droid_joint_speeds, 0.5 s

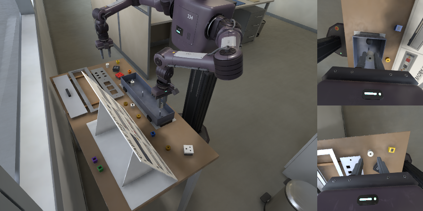R joints 63 79 -76 91 -78 -5 11, 417 -474 92, -1 0 -100, -100 0 1, 42. L joints 95 45 -112 123 -73 -7 76, 367 162 112, 1 1 -100, 100 0 1, 23. Torso joints 769. Base. Camera 841 774 830, -43 -58 -69, -83 55 6

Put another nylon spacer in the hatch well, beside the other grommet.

[0.00, 0.00, 0.00, 0.00, 0.00, 0.00, 0.00, 0.62, -0.08, -0.09, -0.01, -0.04, 0.03, -0.06, 0.05, 1.00, 0.000, 0.000, 0.000, 0.000]
